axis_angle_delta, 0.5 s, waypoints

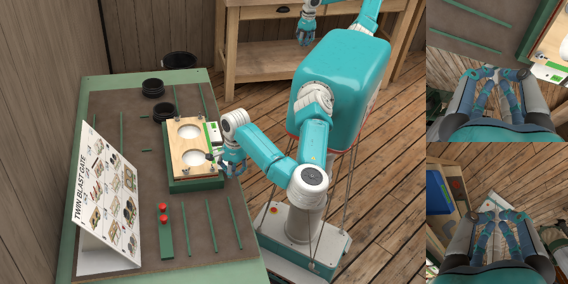R 290 -399 213, 0 0 -100, -99 11 0, 13, tips 0 -14 123, 13 0 123, 0 13 123, -13 0 123. L 178 483 162, -1 0 -100, 97 26 -1, 18, tips 0 16 123, 15 0 123, 0 -16 123, -16 0 123. Base. Camera -245 1332 1135, 38 -64 -67, -85 -52 2

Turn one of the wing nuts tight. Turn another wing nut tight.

right position: -0.1 0.1 0.0; rotation: 0.14 -0.24 -0.96 0.8; gripper: 1.2; thumb: 0.0 0.0 0.0; index: 0.0 0.0 0.0; middle: 0.0 0.1 0.1; ring: 0.0 0.0 0.0
left position: -0.4 0.1 0.0; rotation: 0.00 -0.97 0.26 0.1; gripper: 1.9; thumb: 0.0 0.0 0.0; index: 0.0 0.0 0.0; middle: 0.0 0.0 0.0; ring: 0.0 0.0 0.0
base: -0.2 -0.3 10.6
